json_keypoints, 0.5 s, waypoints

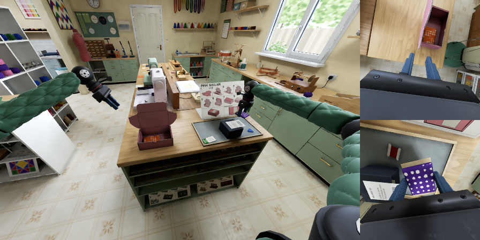R 782 -674 108, 0 0 -100, 37 -93 0, 67. L 842 191 262, -6 -50 -87, -100 5 3, 30. Base. Head -14 36. Camera 148 -24 620, 78 -19 -60, -24 -97 0
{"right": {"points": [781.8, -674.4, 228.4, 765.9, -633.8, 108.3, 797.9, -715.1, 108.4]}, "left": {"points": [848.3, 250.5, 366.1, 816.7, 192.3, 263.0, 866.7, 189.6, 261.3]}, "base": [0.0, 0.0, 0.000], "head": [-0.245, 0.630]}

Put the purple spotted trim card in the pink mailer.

{"right": {"points": [761.0, -483.4, 249.5, 736.5, -450.8, 129.3, 786.2, -516.7, 129.7]}, "left": {"points": [849.3, 250.8, 365.1, 817.6, 192.4, 262.1, 867.6, 189.7, 260.4]}, "head": [-0.246, 0.627]}
